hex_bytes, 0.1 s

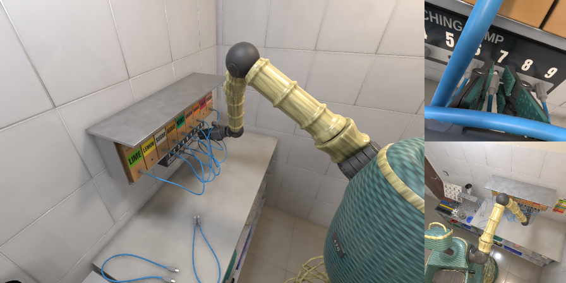R -78 668 1034, -85 36 38, 41 -1 91, 16. Base. Camera 919, -1 57 82, 100 2 0

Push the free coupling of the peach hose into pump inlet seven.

805802817800800800FFF800800800
